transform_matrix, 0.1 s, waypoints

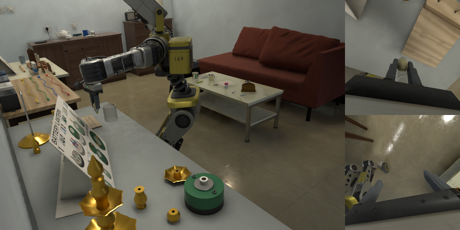R 160 -554 275, 0 0 -100, 0 -100 0, 110. L 350 221 122, 0 0 -100, 79 -62 0, 26. Base. Camera -238 1430 614, 15 -90 -41, -99 -14 -6
right matrix: 1.000 0.000 0.002 0.160 0.000 -1.000 -0.001 -0.554 0.002 0.001 -1.000 0.275; gripper: 0.110
left matrix: 0.618 0.786 0.003 0.350 0.786 -0.618 0.002 0.221 0.003 0.001 -1.000 0.122; gripper: 0.026
base: 0.000 0.000 0.000

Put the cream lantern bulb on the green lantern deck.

right matrix: 1.000 0.000 0.002 0.161 0.000 -1.000 -0.001 -0.554 0.002 0.001 -1.000 0.275
left matrix: 0.618 0.786 0.003 0.349 0.786 -0.618 0.001 0.222 0.003 0.002 -1.000 0.121; gripper: 0.000
base: 0.001 0.000 0.084
